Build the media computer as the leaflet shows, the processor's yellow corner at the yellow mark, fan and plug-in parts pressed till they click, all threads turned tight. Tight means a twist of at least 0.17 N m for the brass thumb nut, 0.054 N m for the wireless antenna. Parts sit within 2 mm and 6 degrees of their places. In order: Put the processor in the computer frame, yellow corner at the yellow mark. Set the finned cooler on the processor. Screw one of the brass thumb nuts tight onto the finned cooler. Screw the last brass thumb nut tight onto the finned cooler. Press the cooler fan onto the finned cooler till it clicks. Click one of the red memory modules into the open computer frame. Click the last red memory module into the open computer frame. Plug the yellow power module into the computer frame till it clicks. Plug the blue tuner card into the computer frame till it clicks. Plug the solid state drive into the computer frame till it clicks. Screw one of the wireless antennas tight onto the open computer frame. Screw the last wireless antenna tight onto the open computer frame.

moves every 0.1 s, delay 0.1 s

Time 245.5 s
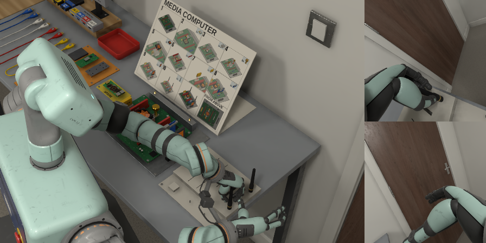C546 R549763437535534587594489467080t513490603i518589604m503590605e476799362 L537810477500600499402500479010t513473604i518449605m503451605e456773519

Lt499497500i500505500m500505500
L499498500500499499500i500505500m500505500
Lt499502500i500505500m500500499
L499499499500500500500t500498499i500501499m500502498
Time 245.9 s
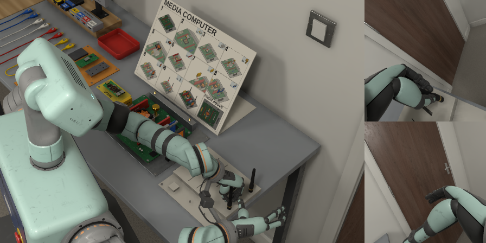C546 R549763437535534587594489467080t513490603i518589604m503590605e476799362 L537810478500600499402500478004t513472604i518454606m503455606e456773519

Lt501492498i499503498m500503498
Lt501489497i499503498
L499497500t501492498i499502499
L499488500t500494498i500503499
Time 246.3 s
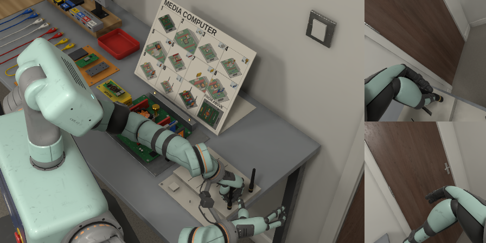C546 R549763437535534587594489467080t513490603i518589604m503590605e476799362 L537810477500600499402500478002t513470604i518455605m503455605e456774519

L498476501
L496463506500497500500
L493455512500493500500
L488459522500489500500t499494498i499505498m501504498e500490511
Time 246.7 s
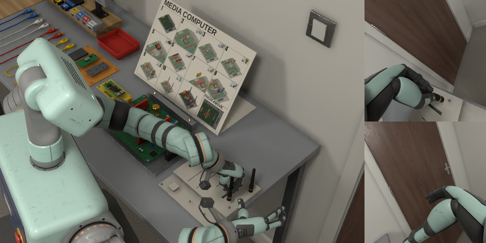C546 R549763437535534587594489467080t513490603i518589604m503590605e476799362 L536798479501600499403500475002t514470604i518455605m503455605e457772520

L483468531500485500500t499493498e494493514
L480478536500482500500t500492497i499506497m501505498e489498513
L480487538500481501500i500506498
L480493538501480501500t500491497i500505498
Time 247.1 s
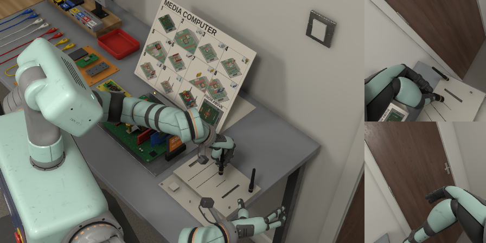C546 R549763437535534587594489467080t513490603i518589604m503590605e476799362 L530787491501600499410501457002t513470604i517456605m503455605e454769526

L480497537501480500500
L480497537501481500500
L480497538500481500500
L480498538500481500500
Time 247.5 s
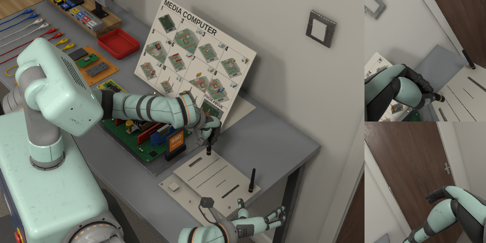C546 R548763437535534587594489467080t513490603i518589604m503590605e476799362 L521785510501600500428501430001t514470604i518456605m504456606e447771530

L480498538501481501500
L480498537501480501500e486500508
L480498537500480500500e486497510
L480497538500481500500e485489516
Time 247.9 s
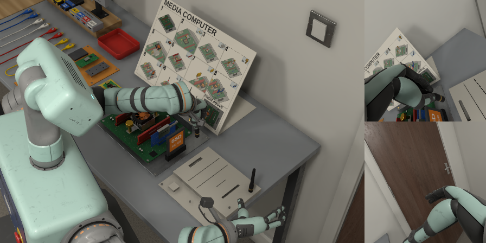C546 R548763437535534587594489467080t513490603i518589604m503590605e476799362 L513784526501600500452500413001t514470604i518456605m504456606e440772534

L480497537501481501500e484479523
L480497537501481500500t499495498i500502499m500504498e484471527
L480497537500481500500e484467526
L480496537500481500500e485466523
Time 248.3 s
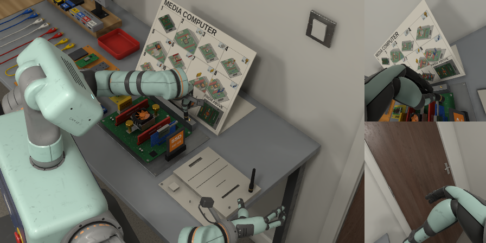C546 R548763437535534587594489467080t513490603i518589604m503590605e476799362 L506784541501600500475501403001t514470604i518456605m503456606e433764543

L481495537500481500500t499494498i499503499e486466519
L481496536500481500500t499494499e487467516
L480496536500481500500e488469513
L480496536500482500500t499493498i500504499
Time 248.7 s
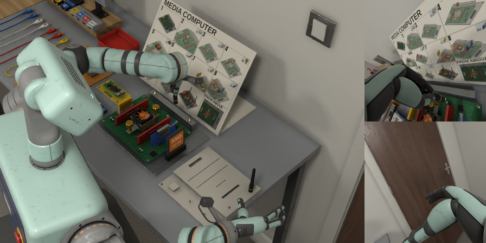C546 R548763437535534587594489467080t513490603i518589604m503590605e476799362 L497783560501600500508500400002t513470604i518455605m503456605e426749552

L481496536500482500500t499494498i500503499
L481498536500481500500
L481500536500481500500
L481506536501482500500t499493498i499504499
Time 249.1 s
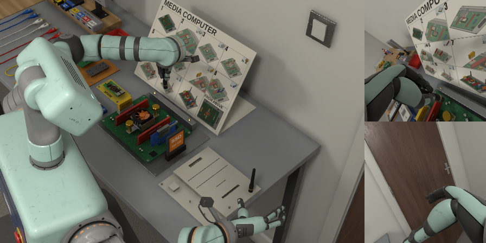C546 R548763437535534587594489467080t513490603i518589604m503590605e476799362 L489783577501600500536499407002t513470604i518455605m503456605e422741555

L481513535501483501500t499492497i499504498
L484525529501485501500t499491497i499505498m501505498
L489533521501489500500e506521494
L494533511501494500500e505524492
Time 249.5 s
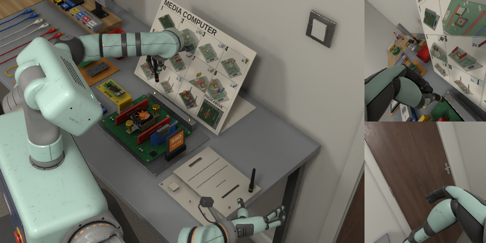C546 R548763437535534587594489467080t513490603i518589604m503590605e476799362 L482789590501600500556500417001t513470604i517455605m503456606e422743554

L497527503501498500500e504519493
L499515498
Lt498493498i500504499m500505497
Lt498495498i500502499
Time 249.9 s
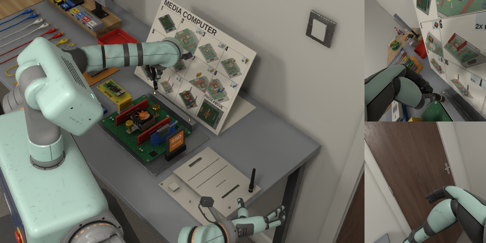C546 R548763437535535587594489467080t513490603i518589604m503590605e476799362 L480801594501600500561500421001t513470604i517455605m504455606e423750552

hold
Lm500504498
hold
hold
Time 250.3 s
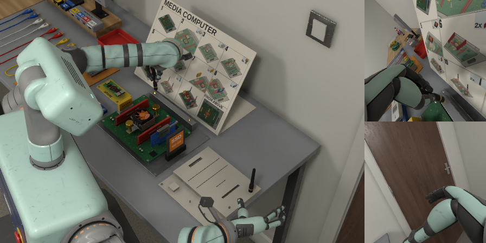C546 R548763437535534587594489467080t513490603i518589604m503590605e476799362 L481801593501600501561500420002t513470604i518455605m503456605e423750552

L500498498
hold
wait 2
L500498498500499502500
L501499498500499504500
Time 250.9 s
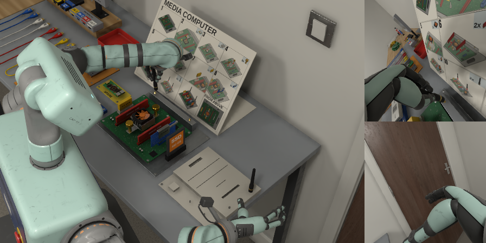C546 R548763437535534587594489467080t513490603i518589604m503590605e476799362 L481801593500600501561500420002t513470604i517455605m503456605e423751552

L501499498500500505500
L501499498501500505500
hold
L499498498500500501500
